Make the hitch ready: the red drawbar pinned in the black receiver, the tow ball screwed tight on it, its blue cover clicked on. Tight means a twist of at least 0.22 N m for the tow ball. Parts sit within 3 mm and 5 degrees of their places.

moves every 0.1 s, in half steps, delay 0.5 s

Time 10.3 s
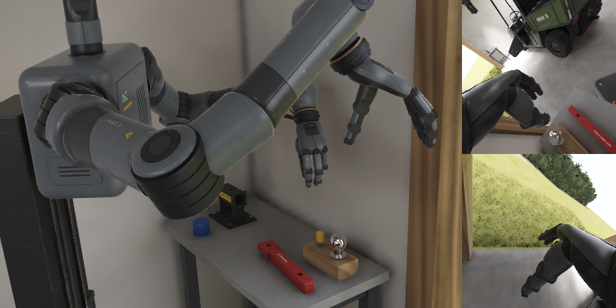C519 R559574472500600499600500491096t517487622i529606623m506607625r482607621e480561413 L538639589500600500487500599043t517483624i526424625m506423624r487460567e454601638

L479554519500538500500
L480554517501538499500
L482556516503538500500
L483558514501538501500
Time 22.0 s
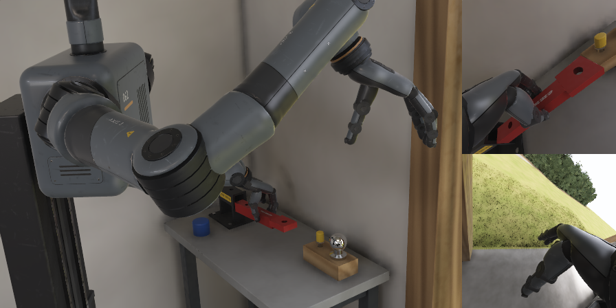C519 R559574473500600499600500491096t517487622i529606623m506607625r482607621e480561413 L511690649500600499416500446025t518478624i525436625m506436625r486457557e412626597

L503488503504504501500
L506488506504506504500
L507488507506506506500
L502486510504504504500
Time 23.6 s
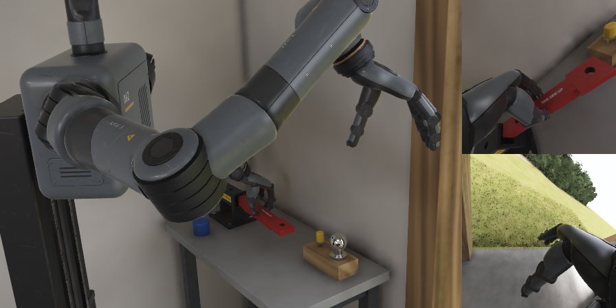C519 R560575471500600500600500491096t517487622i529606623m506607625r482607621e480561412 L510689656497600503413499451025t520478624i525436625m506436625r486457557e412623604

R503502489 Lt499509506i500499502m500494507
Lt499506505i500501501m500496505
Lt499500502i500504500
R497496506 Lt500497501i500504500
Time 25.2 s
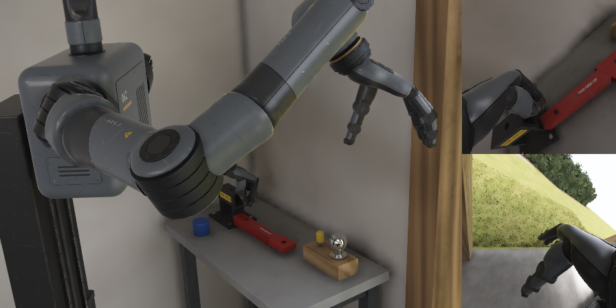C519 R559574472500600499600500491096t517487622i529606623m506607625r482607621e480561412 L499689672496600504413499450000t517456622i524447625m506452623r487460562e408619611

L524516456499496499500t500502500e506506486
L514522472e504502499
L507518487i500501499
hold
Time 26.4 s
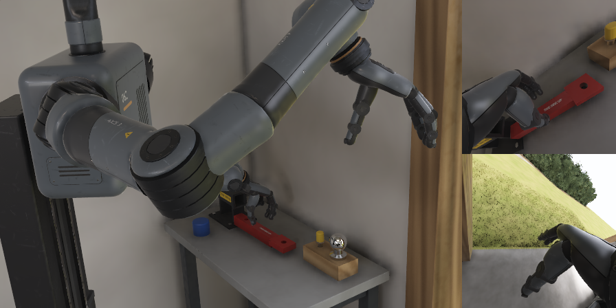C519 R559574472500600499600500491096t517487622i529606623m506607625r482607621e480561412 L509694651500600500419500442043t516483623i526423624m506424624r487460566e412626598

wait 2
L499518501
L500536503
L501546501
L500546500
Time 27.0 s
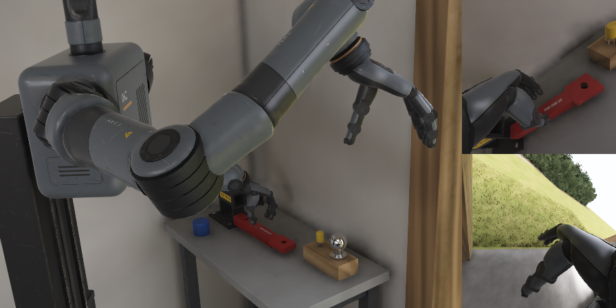C519 R559574472500600499600500491096t517487622i529606623m506607625r482607621e480561412 L509694652500600500419500442043t517483623i526423624m506424624r487460566e412626598

L500538500
L500528500
hold
L497504500
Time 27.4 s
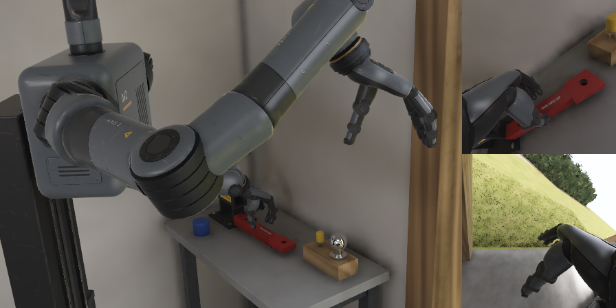C519 R559574472500600499600500491096t517487622i529606623m506607625r482607621e480561412 L510699652500600500419500442043t517483623i526423624m506424624r487460566e414626598

L500500500
L500500500
hold
hold
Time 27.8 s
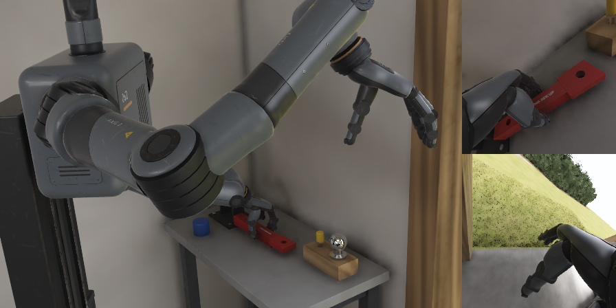C519 R559574472500600499600500491096t517487622i529606623m506607625r482607621e480561412 L510707652500600500419500442043t517483623i526423624m506424624r487460566e417627597

Lt500495500i500504500m500504500
hold
Li500504500m500504500
Lt500497500i500504500m500504500
Lt500497500i500504500m500504500
Lt500497500i500504500m500504500
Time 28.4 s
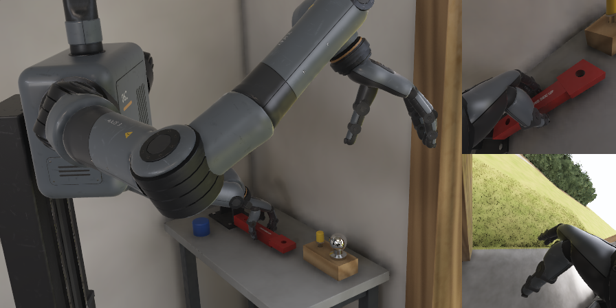C519 R559574472500600499600500491096t517487622i529606623m506607625r482607621e480561412 L510707652500600500419500442043t517483623i526423624m506424624r487460566e417628597

Lt500500501i500504500m500504500
Lt500502500i500504500m500499500
Lt501485497i500506499m500506498r500500499
Lt503467489i499513496m500514495r500500497
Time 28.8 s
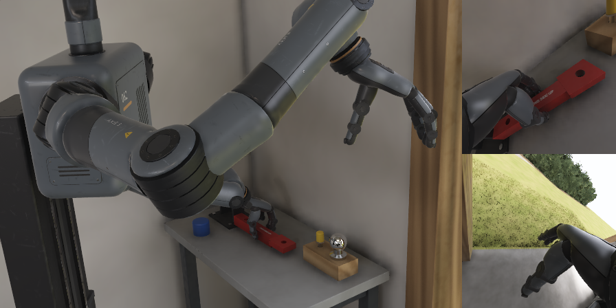C519 R559574472500600499600500491096t517487622i529606623m506607625r482607621e480561412 L510707652500600500419500442032t517478623i526429624m506429624r487460566e417628597

Lt505457481i498520492m500520491
Li498521492r500500497
L503494500t506459481i498523492m500522491r500500497
L506484497r500500497
L513472493t506459481r500500497
L525460486500504500500
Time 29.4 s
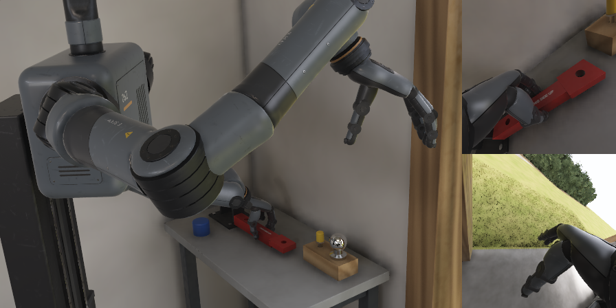C519 R559574472500600499600500491096t517487622i529606623m506607625r482607621e480561412 L510707652500600500419500442027t517476623i525432625m506432624r487460566e417628597

L524444484501506499500m500522490r500499497
L511422491500508497500
L499422499
L496438501501504499500m500522489r500499499
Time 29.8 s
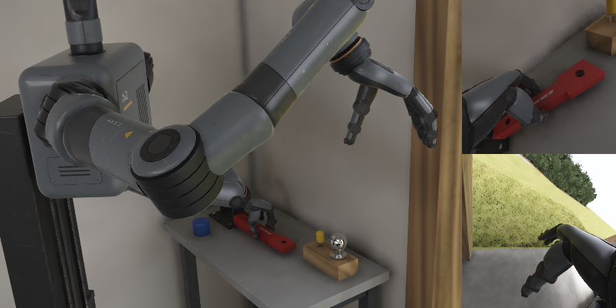C519 R559574473500600499600500491096t517487622i529606623m506607625r482607621e480561412 L510707652499600500419499441025t516474623i525433625m506432624r487460561e417628597

L496462501500504500500
L499478501
hold
hold
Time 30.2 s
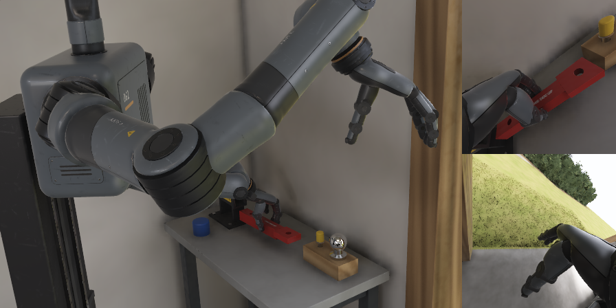C519 R559574473500600499600500491096t517487622i529606623m506607625r482607621e480561412 L514697650500600499417500445025t516475623i525433625m506433625r487459558e415627598

hold
hold
hold
L496488499503500500500
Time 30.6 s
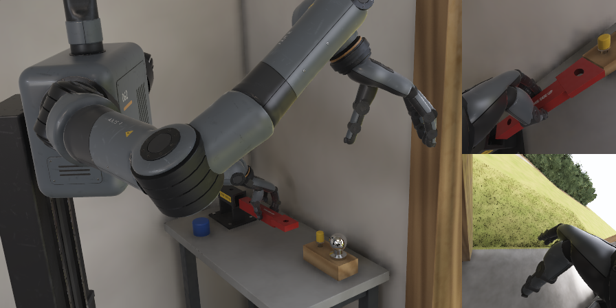C519 R559574473500600499600500491096t517487622i529606623m506607625r482607621e480561412 L513690650500600499415500447025t516475623i525433625m506433625r487458557e413625601

L491486497506500500500
L490486499506500500500
L490486502
L492488506
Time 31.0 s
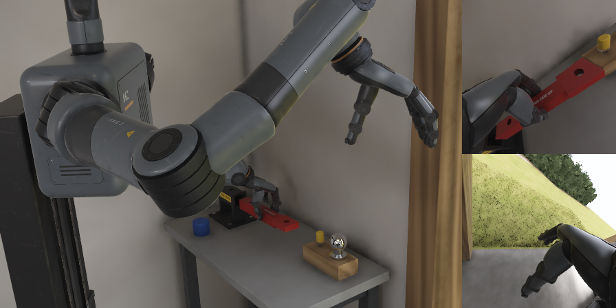C519 R559574473500600499600500491096t517487622i529606623m506607625r482607621e480561412 L513690650500600499415500447025t516475623i525433625m506433625r487458557e413625601

L493490507
L494490506
L494490506
L493488504
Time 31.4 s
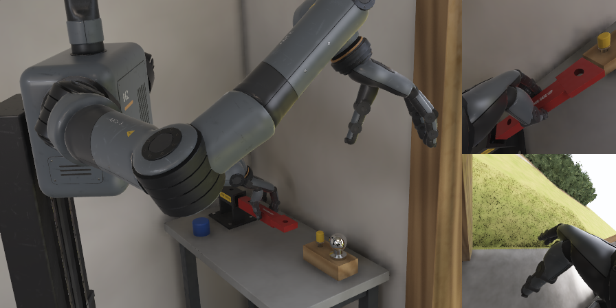C519 R559574473500600499600500491096t517487622i529606623m506607625r482607621e480561412 L512690650500600502415501447025t516475623i525433625m506433625r487458557e412625600

L493488504
L494488503
L494488506
L494488506
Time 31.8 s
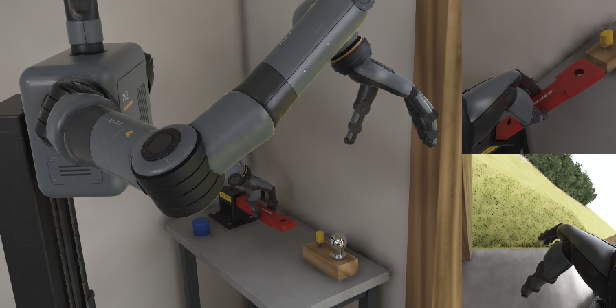C519 R559574473500600499600500491096t517487622i529606623m506607625r482607621e480561412 L511690652500600502415501447025t516475623i525433625m506433625r487458557e411624600

hold
hold
L497490497
hold
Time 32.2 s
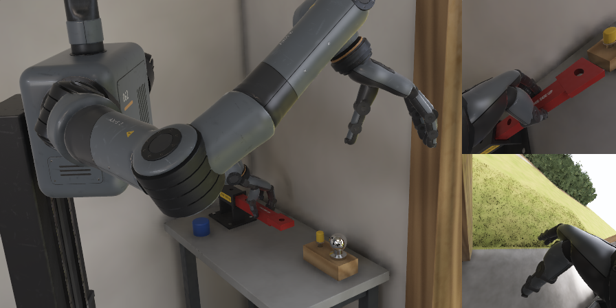C519 R559574473500600499600500491096t517487622i529606623m506607625r482607621e480561412 L510690653500600502415501447025t516475623i525433625m506433625r487458557e411624601

hold
hold
hold
hold
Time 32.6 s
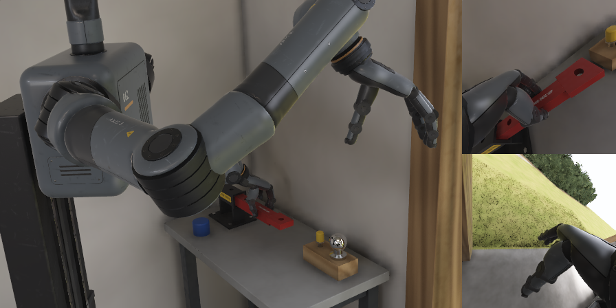C519 R559574473500600499600500491096t517487622i529606623m506607625r482607621e480561412 L510690654500600502415501447025t516475623i525433625m506433625r487458557e410624602

L497486494
hold
hold
hold
L494490506
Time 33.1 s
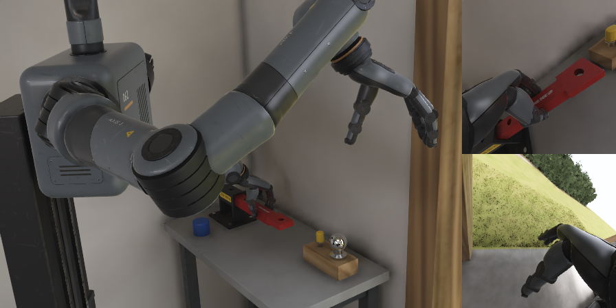C519 R559574473500600499600500491096t517487622i529606623m506607625r482607621e480561412 L510690654500600502415501447025t516475623i525433625m506433625r487458557e410624602

L490490516
L483488526501498501500
L479488530
L473490533
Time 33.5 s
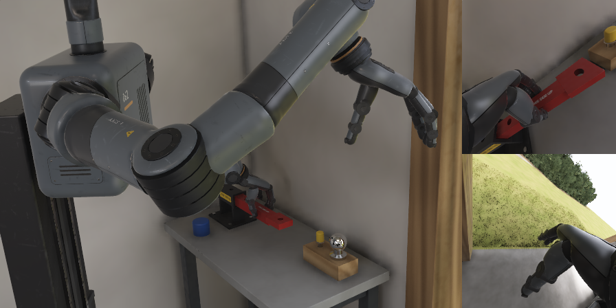C519 R559574473500600499600500491096t517487622i529606623m506607625r482607621e480561412 L509689654500600502415501447025t516475623i525433625m506433625r487458557e410624601

L473488536
L473486536
L473488536
L475490531
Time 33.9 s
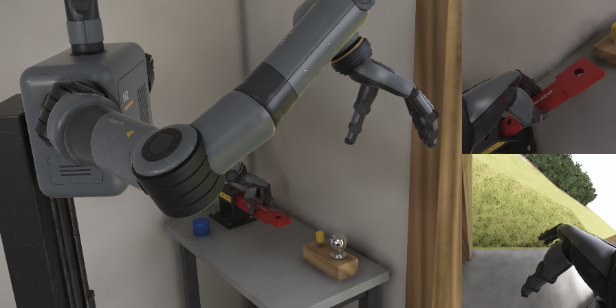C519 R559574473500600499600500491096t517487622i529606623m506607625r482607621e480561412 L507689658500600502416501446025t516475623i525433625m506433625r487458557e410623603

L480488528
L485488519t507458481m500523488r500499499
L487488513
L490488507
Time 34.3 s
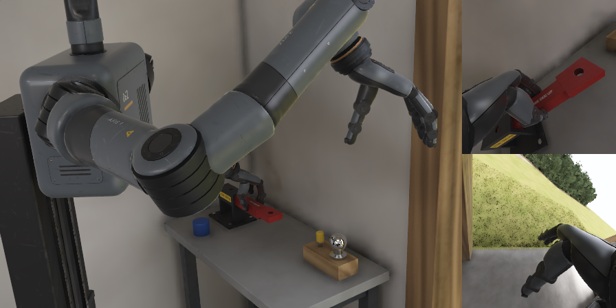C519 R559574473500600499600500491096t517487622i529606623m506607625r482607621e480561412 L502690666500600502416501446025t516475623i525433625m506433625r487458557e407620607

L493488504
hold
hold
hold
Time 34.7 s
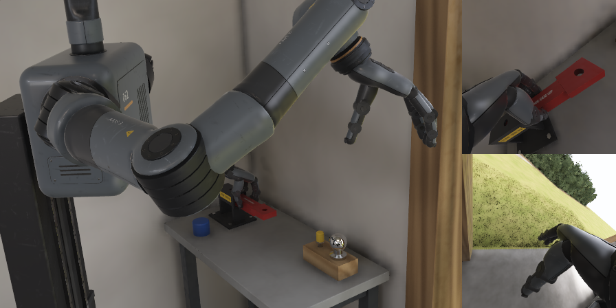C519 R559574473500600499600500491096t517487622i529606623m506607625r482607621e480561412 L498690672500600502416501446025t516475623i525433625m506433625r486457557e406617611

L497496500t505468488i499517495m500518492
L497498500t502488498i500506499m500506498
L496494499500500500500t500501500i500499500m500499500
L496494499i500499500m500499500
L496494499t500501500i500498500m500498500
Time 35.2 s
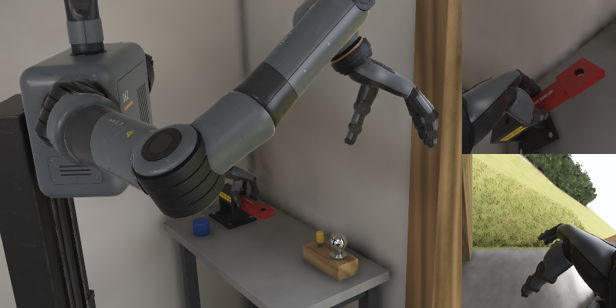C519 R559574473500600499600500491096t517487622i529606623m506607625r482607621e480561412 L498690673500600502416501446025t517475623i525433625m506433625r486457556e406617612

L497492497t500502500i500498500m500498500
L497476497t500506499i500495499m500495499r500501502
L501458496t500508499i501490499m500491499r500501505
L511442486500498500500t500505500i501492500m500493499r500501505
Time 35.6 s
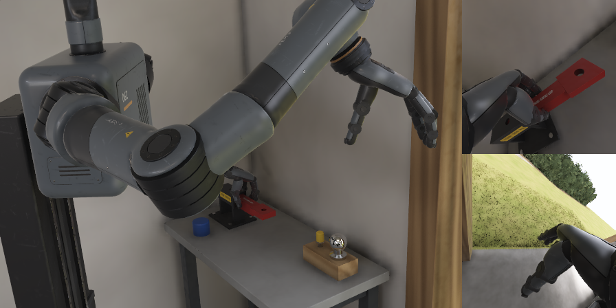C519 R559574472500600499600500491096t517487622i529606623m506607625r482607621e480561412 L498690673500600502416501446028t517476624i525432625m506432625r486457556e406617612

L525438469500496500500i500498500m500497500r500501505
L546458447500492500500m500501500r500501505e514516486
L562482432499488501500r500501505e535532473
L569496424499486501500e548542463
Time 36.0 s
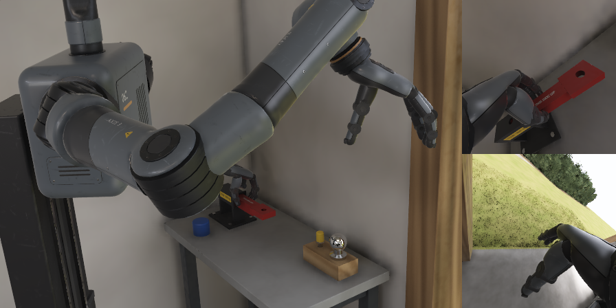C519 R559574472500600499600500491096t517487622i529606623m506607625r482607621e480561412 L497688673500600502416501446033t517478624i526429625m506429625r486457556e405616612

L571500422499486499500
L570500423499486499500
L569500422500486500500
L569500422500486500500t500499500
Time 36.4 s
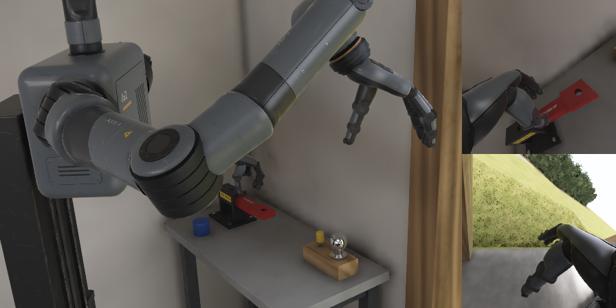C519 R559574472500600499600500491096t517487622i529606623m506607625r482607621e480561412 L503675667500600502418501443045t517484624i526422624m506422625r487459563e404617611

L570498423499488501500e558518481
L569500424499488501500e554510497
L567500426500486500500e559510491
L567502426499486499500e561508495
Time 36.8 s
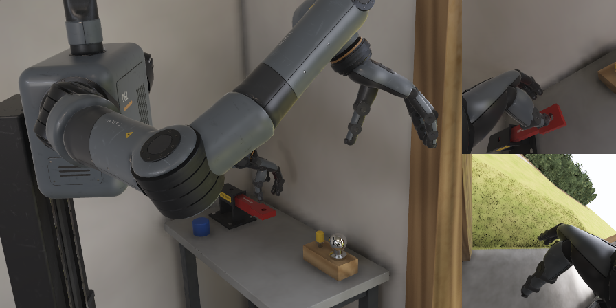C519 R559574472500600499600500491096t517487622i529606623m506607625r482607621e480561412 L516675652500600501423501436045t517484624i526423624m506423624r487459566e415625602

L566504427499486499500e564506492
L556512437500488500500e556502491
L545522449500492500500e547498501
L527528467499494499500e530498504
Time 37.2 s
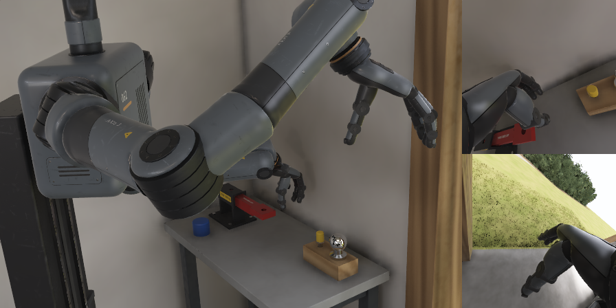C519 R559574472500600499600500491096t517487622i529606623m506607625r482607621e480561412 L532674633499600501431500428044t517484624i526423624m506423624r487459566e428630597

L513530484499494499500
L504518496
hold
hold
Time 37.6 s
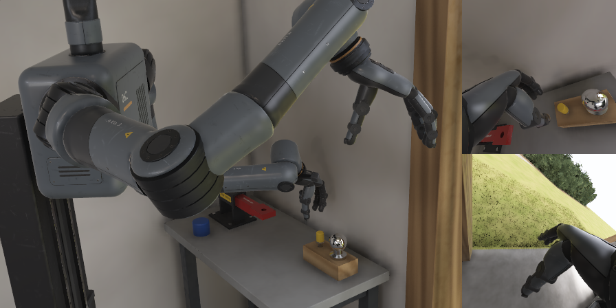C519 R559574472500600499600500491096t517487622i529606623m506607625r482607621e480561412 L546676618500600501439500421044t517483624i526423624m506423624r487459566e441631595

hold
hold
hold
L500502503
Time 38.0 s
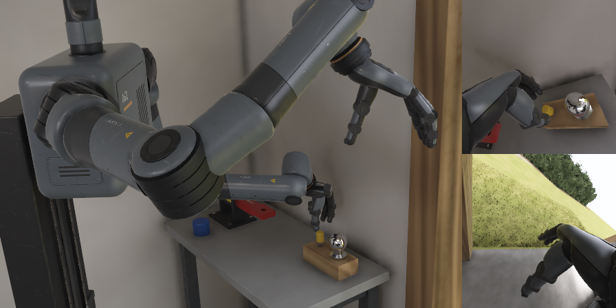C519 R559574472500600499600500491096t517487622i529606623m506607625r482607621e480561412 L550681614500600500442500418044t517483624i526423624m506423624r487459566e445631595

hold
hold
L500500500
hold
L500502500t500497500i500502500m500503500
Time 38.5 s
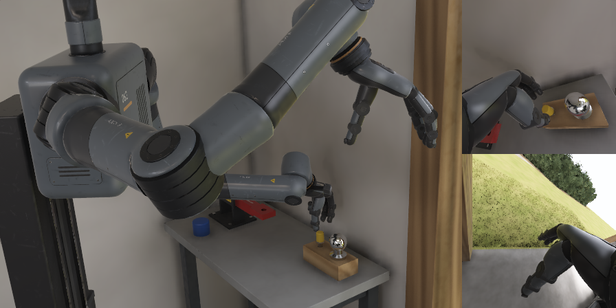C519 R559574472500600499600500491096t517487622i529606623m506607625r482607621e480561412 L550681614500600500442500418044t517483624i526423624m506423624r487459566e445631595

L499514501t500496500m500502500
L497528503t501483497i499508499m500508498r500500498
L497536503t500499500i500500501m500501500r500501500
L499536501t501489498i500506500m500506499r500500499
L500530500t500507501i500499500m500498501r500500501
L499522499
L499512499t499507501
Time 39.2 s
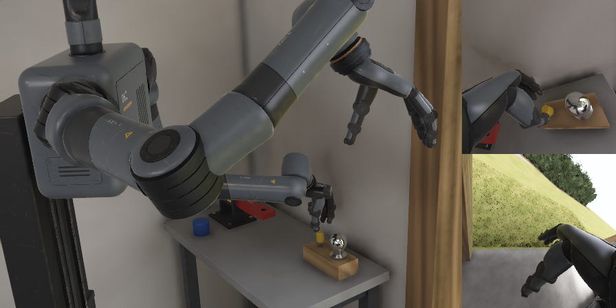C519 R559574472500600499600500491096t517487622i529606623m506607625r482607621e480561412 L550683614500600500442500418040t517481624i526424624m506425624r487459566e445631595

hold
hold
hold
hold
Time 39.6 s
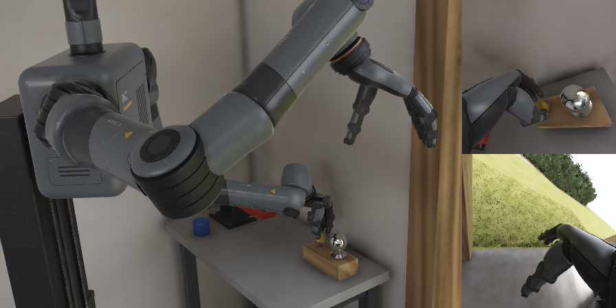C519 R559574472500600499600500491096t517487622i529606623m506607625r482607621e480561412 L550690614500600500442500418026t517472622i526429624m506430624r487460566e446631594

hold
hold
hold
hold
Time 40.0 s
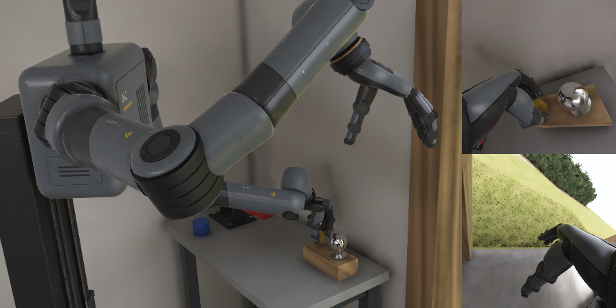C519 R559574472500600499600500491096t517487622i529606623m506607625r482607621e480561412 L550692614500600500442500418036t517479623i526427624m506427624r487460566e446631594

hold
hold
hold
Lt500494500i500504500m500505500
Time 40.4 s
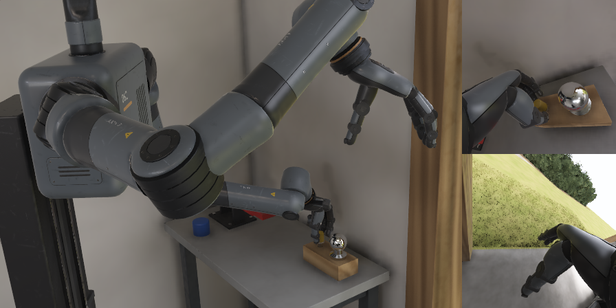C519 R559574472500600499600500491096t517487622i529606623m506607625r482607621e480561412 L550692614500600500442500418036t517479623i526427624m506427624r487460566e446631594

hold
Li500504500m500505500
Lt500496500i500504500m500505500
Lt500497500i500504500m500505500
Lt500497500i500504500m500505500
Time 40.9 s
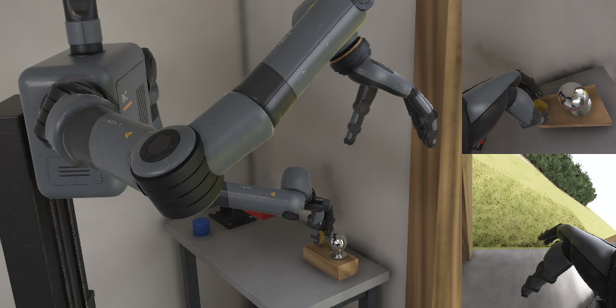C519 R559574472500600499600500491096t517487622i529606623m506607625r482607621e480561412 L550692614500600500442500418035t517479623i526427624m506427624r487460566e446631594

Lt500496500i500504500m500505500
Lt500496500i500504500m500505500
Lt500501500i500504500m500500499
Li500504500m500499499
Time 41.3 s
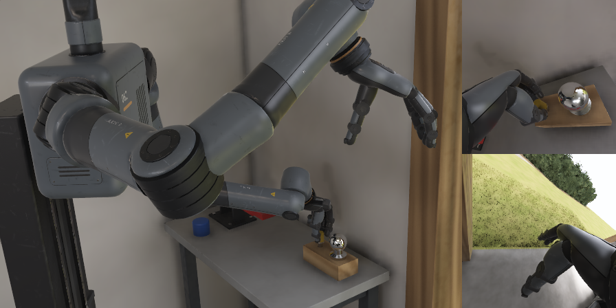C519 R559574472500600499600500491096t517487622i529606623m506607625r482607621e480561412 L550692614500600500442500418023t517472623i525433624m506434625r487460566e446631594

Li500504500
Lt500498499i500501500
Lt501485496i500504498m500506498r500500499
Lt502477493i499508497m500510497r500500497
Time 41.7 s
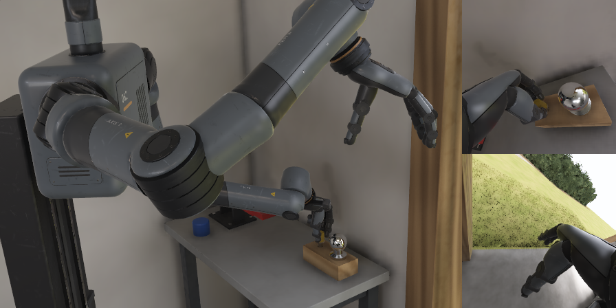C519 R559574472500600499600500491096t517487622i529606623m506607625r482607621e480561412 L550692614500600500442500418016t517471624i525438624m506438625r487460566e446631594

L500490500t502478493i499510497m500511496
L500472500t503476491i499512496m500514494r500500497
L500450500t503473488i499514494m500516492r500500497
L500430500t504472488m500516492
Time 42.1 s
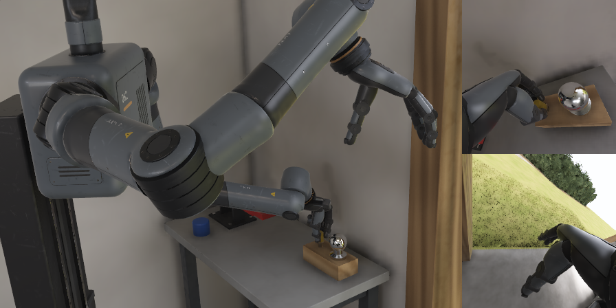C519 R559574472500600499600500491096t517487622i529606623m506607625r482607621e480561412 L550692614500600500442500418016t517471623i525440625m506437624r487460566e446631594

L497416503t504468486i499514494m500518491r500500497e497498511
L490404510t505465483i499516493m500520490e496496516
L479406524t505462480i499517492m500522488r500499497
L464420546t506461480i499518492m500524488
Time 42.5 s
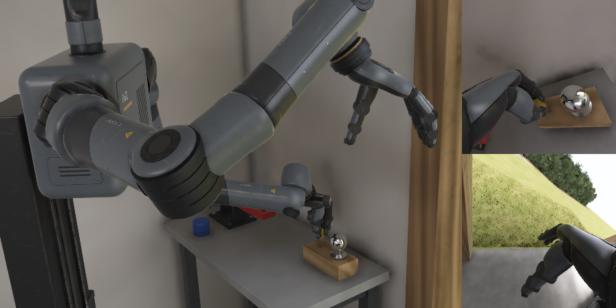C519 R559574472500600499600500491096t517487622i529606623m506607625r482607621e480561412 L550688614500600500442500418011t517467623i525442624m506437625r487460563e445631594

L447444563r500499498
L437468576
L431486581
L431496581m500525486r500499499
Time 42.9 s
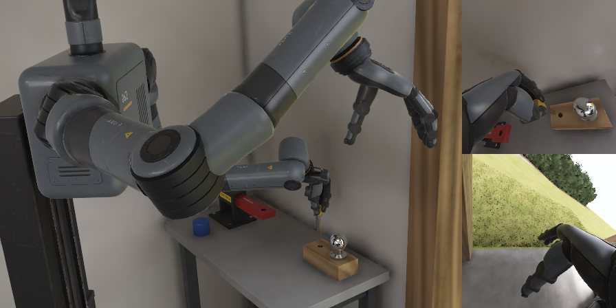C519 R559574472500600500600500491096t517487622i529606623m506607625r482607621e480561412 L548669616501600500442500419009t517466623i524444623m506437624r487459560e444631596

L431498581501502501500e438482529
L431498581e439478527
L433498580e444478520
L431500581e446478517
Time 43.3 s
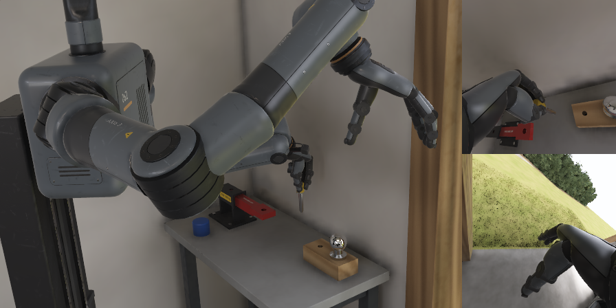C519 R559574472500600500600500491096t517487622i529606623m506607625r482607621e480561412 L539659628500600500442500419009t516466623i524445623m506436625r487458557e436629601

L431500581
L431498581
L431498581
L431498581
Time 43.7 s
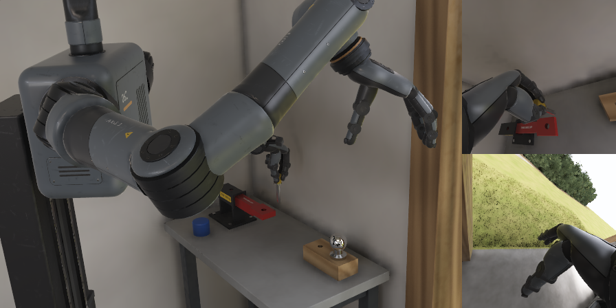C519 R559574472500600500600500491096t517487622i529606623m506607625r482607621e480561412 L522659647500600500441500419008t516466623i524445623m506436625r486457556e422626606

L433498580
L436500574
L444502566i499515493m500526485
L454504556
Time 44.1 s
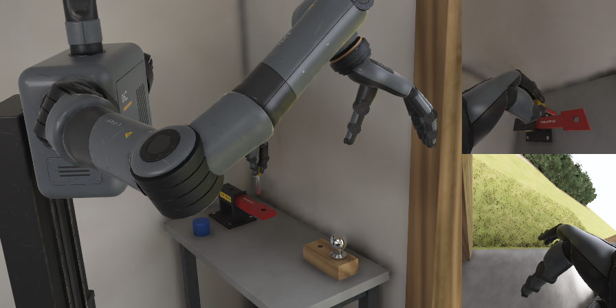C519 R559574472500600499600500491096t517487622i529606623m506607625r482607621e480561412 L507659665500600500441500419008t516466623i524445623m506436625r486457556e412621610

L465510541
L479516524
L489516511501502499500
L496508504
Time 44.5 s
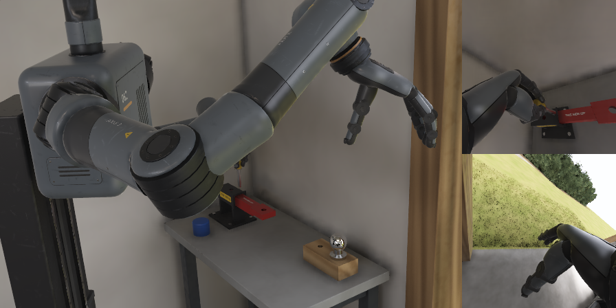C519 R559574472500600500600500491096t517487622i529606623m506607625r482607621e480561412 L493659682500600500441500419008t516466623i524445623m506436625r486457556e404615613

hold
hold
hold
L504504496506500503500
